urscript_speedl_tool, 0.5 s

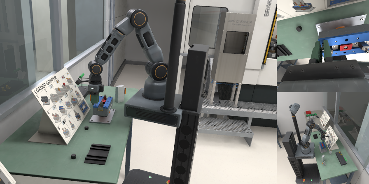R -209 527 1258, -1 100 0, 8 0 100, 8. Base. Camera 1516, 2 34 94, 100 -6 0

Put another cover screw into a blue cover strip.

speedl(in_tool([0.003, 0.000, 0.016, 0.00, 0.00, 0.00]), a=5)
rq_move(255)
set_base([0.000, 0.000, 0.000])
